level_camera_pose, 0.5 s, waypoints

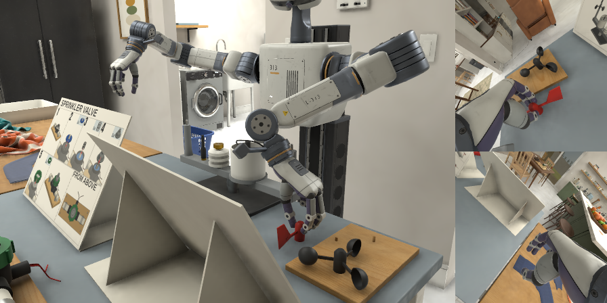R -352 164 1293, 0 100 0, -61 0 -79, 37, tips 15 21 124, 24 73 125, 7 73 125, -10 40 66, -22 39 59. L 141 380 710, 0 100 0, -77 0 64, 14, tips 15 -34 124, 24 -63 126, 6 -63 125, -10 -40 63, -21 -39 57. Camera 417, -1 29 96, 100 3 0
R412541573500600500439500421037t500500500i500500500m500500500r500500500l500500500 L535595427500600500423500564014t500500500i500500500m500500500r500500500l500500500

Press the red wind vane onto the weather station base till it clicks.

R412541573500600500439500421038t499499500i501501500r500501500 L535582428500600500431500572000t501482494i498511496m500511496r500500495l500499497
